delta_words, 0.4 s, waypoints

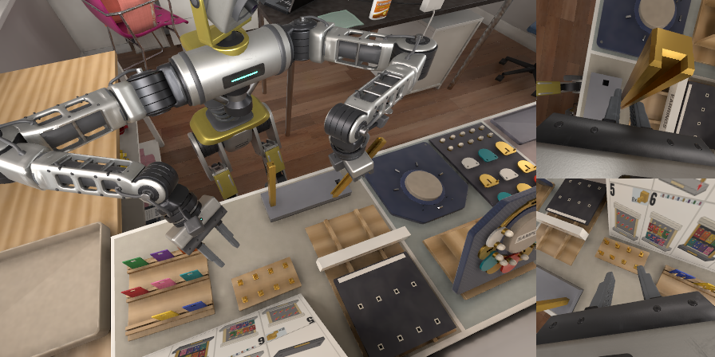R -107 533 165, 50 79 -36, -58 0 -81, 40. L 202 524 361, 33 94 11, 33 -1 -94, 16. Base. Camera 1491, -2 83 55, 100 3 0

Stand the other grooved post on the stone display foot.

R right 0 L left 2 down 11 away 50 tipaway 7 tipright 19 close 16 B500500500
